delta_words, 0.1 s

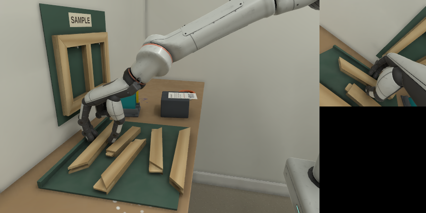R -168 316 593, -11 99 6, -97 -12 23, 40, tips 21 35 177, 34 97 178, 9 97 178, -14 59 83, -31 57 75. Base. Camera 1148, 1 35 94, 100 -2 0

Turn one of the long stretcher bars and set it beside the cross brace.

R up 2 away 1 tipaway 2 cw 2 tipleft 4 open 2t500500500i500501500m500500500r500498508l501498507
